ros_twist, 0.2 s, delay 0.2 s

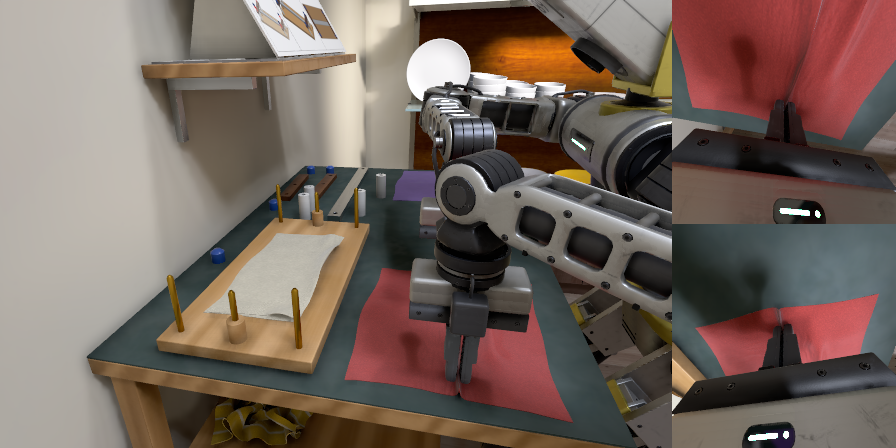R 297 166 13, 0 0 -100, -100 0 0, 2. L 297 363 14, 0 0 -100, -100 0 0, 4. Base. Camera 335 738 342, 23 -89 -39, -97 -23 -3

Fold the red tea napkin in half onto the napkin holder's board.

right_twist: {linear: {x: 0.000, y: 0.000, z: 0.000}, angular: {x: 0.00, y: 0.00, z: 0.00}}
right_gripper: {position: 0.000}
left_twist: {linear: {x: 0.000, y: 0.000, z: 0.000}, angular: {x: 0.00, y: 0.00, z: 0.00}}
left_gripper: {position: 0.000}
cmd_vel: {linear: {x: 0.000, y: 0.000}, angular: {z: 0.00}}
